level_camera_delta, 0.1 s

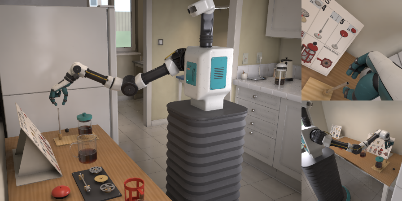R -518 455 1647, -5 100 -2, -93 -5 -36, 25, tips 15 24 124, 23 65 125, 6 64 124, -10 40 65, -22 39 59. Base. Camera 686, 0 26 97, 100 -1 0

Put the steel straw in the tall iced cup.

R498501501502500501499t500502501i501501500m500502501r500500500l500500500 B500500500
